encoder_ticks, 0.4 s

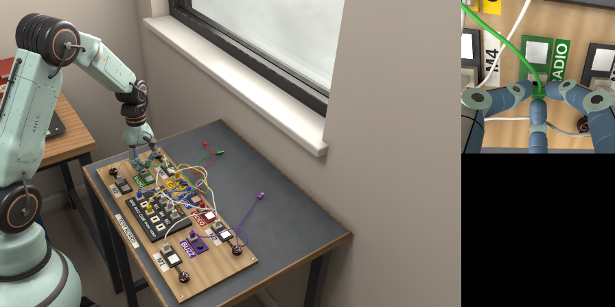R joints -8 21 111 -9 45 -121, 400 36 55, -11 -11 -99, -72 70 0, 12, tips 0 -14 147, 11 10 147, -11 7 145. Torso joints 227. Base. Camera -310 -828 934, 64 46 -61, 59 -81 0
1956,2289,3314,1941,2566,675,12,0,-14,147,11,10,147,-11,7,145,227,0,0,2048

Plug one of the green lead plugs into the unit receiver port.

1943,2283,3323,1876,2575,758,0,0,-10,145,7,4,144,-11,7,145,228,0,0,2048
